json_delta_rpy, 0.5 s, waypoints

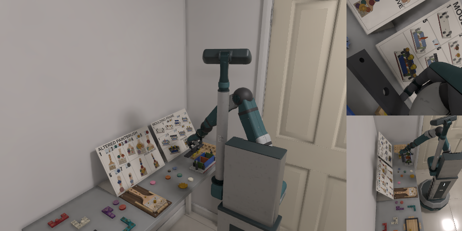R 221 515 104, 28 2 -96, -5 100 0, 17, tips 15 25 124, 15 69 126, 6 44 66. Base. Camera -1021 -301 870, 74 59 -33, 62 -79 -3

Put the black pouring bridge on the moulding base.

{"arm": {"position": {"x": 7.6, "y": -76.4, "z": 9.3}, "rotation": {"roll": -0.5, "pitch": -0.3, "yaw": -2.8}, "grip": 0.02, "thumb": {"thumb_x": 1.1, "thumb_y": 9.8, "thumb_z": -1.8}, "index": {"index_x": 1.1, "index_y": -10.0, "index_z": -1.9}, "middle": {"middle_x": 0.0, "middle_y": 1.0, "middle_z": -3.0}}, "base": {"forward": -0.3, "left": 0.0, "turn_left": 0.0}}
